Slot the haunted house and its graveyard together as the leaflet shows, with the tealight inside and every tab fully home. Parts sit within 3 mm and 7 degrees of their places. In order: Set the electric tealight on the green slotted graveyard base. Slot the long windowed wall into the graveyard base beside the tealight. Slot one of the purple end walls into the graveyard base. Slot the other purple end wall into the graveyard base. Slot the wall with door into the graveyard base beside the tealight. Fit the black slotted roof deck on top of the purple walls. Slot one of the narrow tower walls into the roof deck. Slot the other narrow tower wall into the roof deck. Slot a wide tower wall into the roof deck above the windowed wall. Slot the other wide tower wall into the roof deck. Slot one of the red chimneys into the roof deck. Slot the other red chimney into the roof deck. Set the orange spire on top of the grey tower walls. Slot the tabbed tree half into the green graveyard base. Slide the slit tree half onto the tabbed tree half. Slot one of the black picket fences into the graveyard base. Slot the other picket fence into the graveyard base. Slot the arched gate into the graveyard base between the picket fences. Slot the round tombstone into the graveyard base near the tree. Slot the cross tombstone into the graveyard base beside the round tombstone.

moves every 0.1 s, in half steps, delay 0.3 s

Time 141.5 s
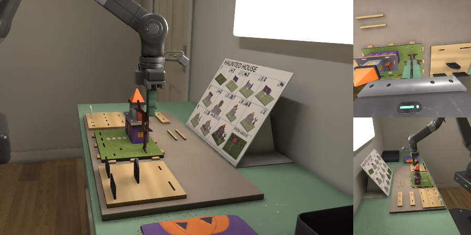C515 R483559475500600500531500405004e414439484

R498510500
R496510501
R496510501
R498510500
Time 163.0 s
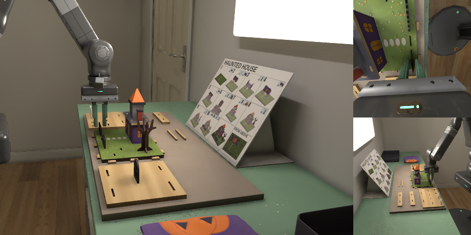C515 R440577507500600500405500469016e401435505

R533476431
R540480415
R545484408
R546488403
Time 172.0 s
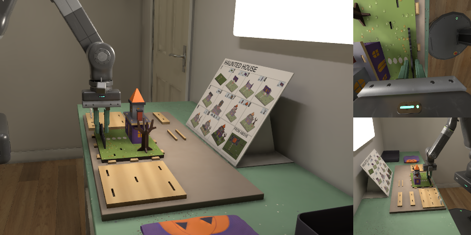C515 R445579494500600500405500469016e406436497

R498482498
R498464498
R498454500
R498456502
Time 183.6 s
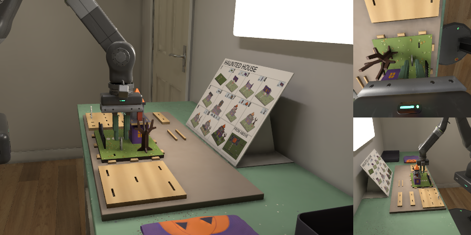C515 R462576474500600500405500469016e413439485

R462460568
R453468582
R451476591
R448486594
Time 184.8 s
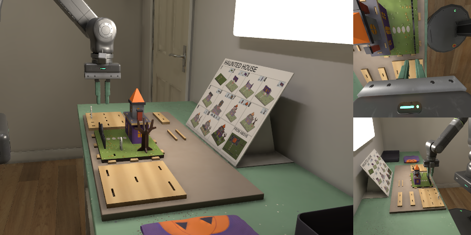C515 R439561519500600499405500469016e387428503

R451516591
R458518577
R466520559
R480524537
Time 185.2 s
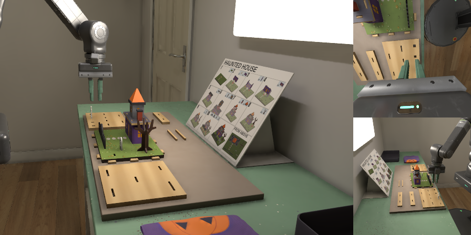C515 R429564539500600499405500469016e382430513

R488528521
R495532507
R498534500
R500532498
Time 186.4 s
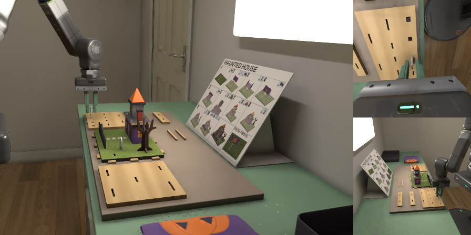C515 R421579554500600500405500469016e385439529

R499500496
hold
hold
R500498498
hold
R500498498500500500484
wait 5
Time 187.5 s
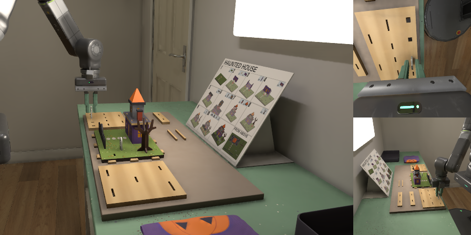C515 R421579554500600500405500469016e385439529

hold
hold
R500480498
R499462496
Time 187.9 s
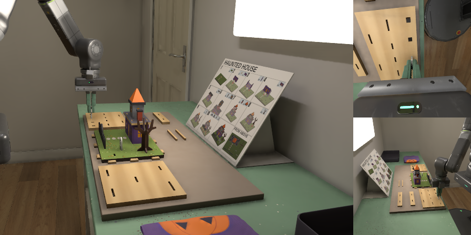C515 R422579554500600500405500469003e385439529

R503456487
R510462471
R521468450
R529470430
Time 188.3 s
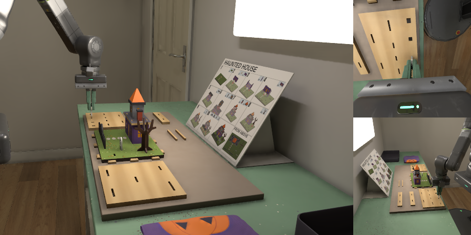C515 R422575554500600500405500469003e384437527

R536474414
R538476405
R541478402
R541480402
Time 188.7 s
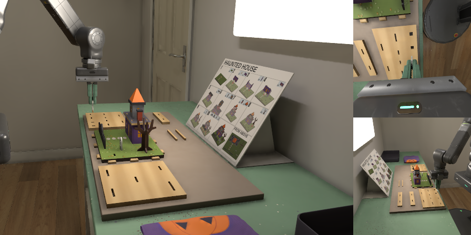C515 R426568544500600500405500469003e383432517

R542484404
R539486403
R541488402
R542490404
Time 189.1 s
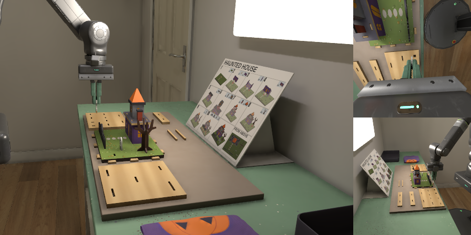C515 R434563524500600500405500469003e385428505

R542494404
R542498404
R541502402
R542508404
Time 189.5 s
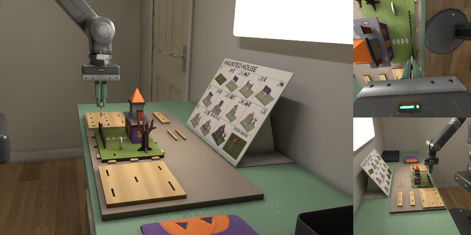C515 R443561503500600500405500469003e389428496

R540516405
R540522407
R533528421
R525530439
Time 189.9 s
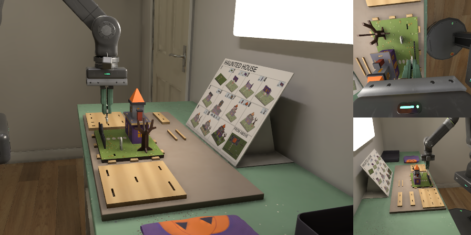C515 R451561483500600500405500469003e396429487

R516532462
R510532479
R502528491
R500524498
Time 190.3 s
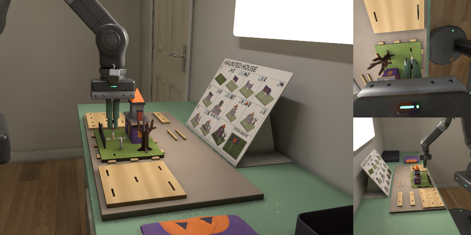C515 R459567465500600500405500469003e406434480

R496516501
R498510502
hold
R498500500
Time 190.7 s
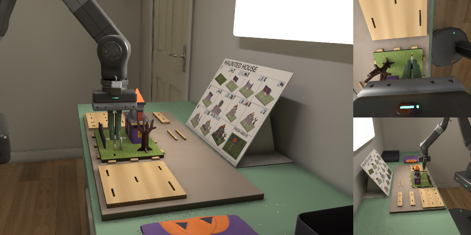C515 R460574462500600500405500469003e411438478

hold
hold
hold
hold
R497498503
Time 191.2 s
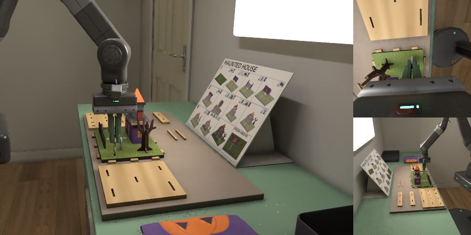C515 R460575462500600500405500469003e413439478

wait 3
R496500501
R496504501
R498506500
R498508500
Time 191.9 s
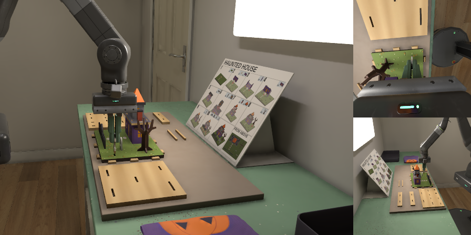C515 R460575463500600500405500469003e412438478

R498508500
R498510500
R498510500
R496510501
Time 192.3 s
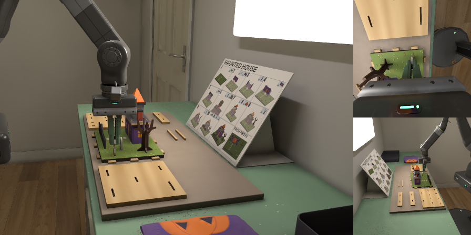C515 R460577463500600500405500469003e413439478

R496508501
hold
hold
R498498500
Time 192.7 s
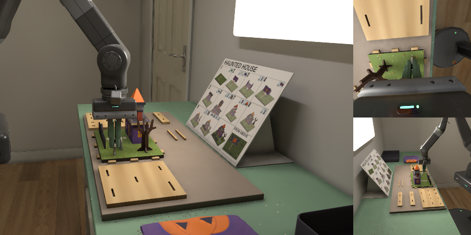C515 R460579463500600500405500469003e415440478

hold
hold
hold
R498498500500500500512
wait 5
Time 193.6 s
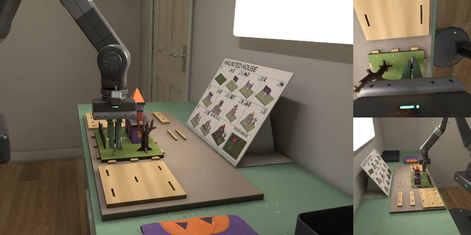C515 R460579463500600500405500469015e415441478

R498488500500500498515
R498474500
R499460496500490500500
R502454489500476500500
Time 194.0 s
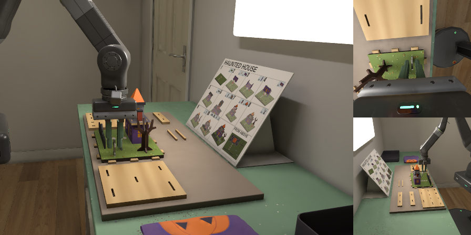C515 R460579463500600500405500469015e415441478

R503450479500456500500
R507448470500438500500
R510446463500424500500
R511446460500416500500
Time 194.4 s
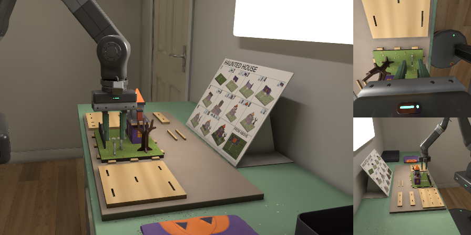C515 R460572462500600500408500461030e410437478

R511446459500414500500
R511448459500414500500
R511448459500412500500
R511450460500414500500
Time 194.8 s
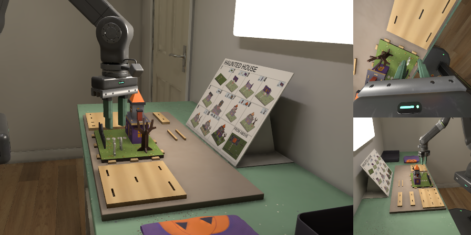C515 R462561454500600500440500420030e404433474

R509456467498426500500
R506460474498444500500
R502466483500462500500
R500472492500478500500
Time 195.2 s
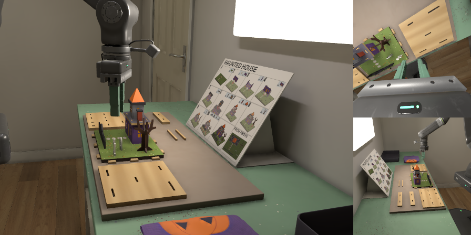C515 R465550445500600501499501400030e399431470

R499482496
hold
hold
R498502502
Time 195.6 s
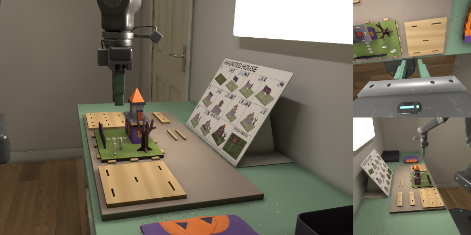C515 R466543441500600500530500405030e397430469

hold
hold
hold
hold
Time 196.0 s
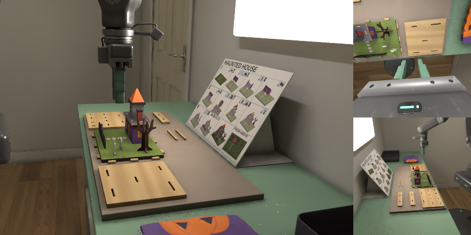C515 R466542441500600500531500405030e397430469

hold
hold
hold
hold
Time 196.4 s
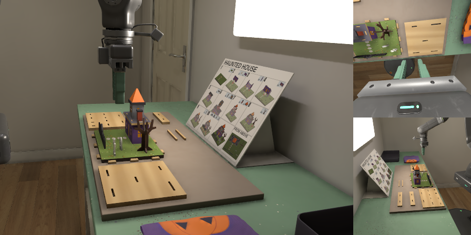C515 R467542441500600500531500405030e397430469

hold
hold
hold
hold
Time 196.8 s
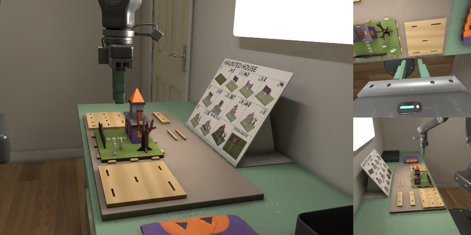C515 R467542441500600500530500405030e397430469

done
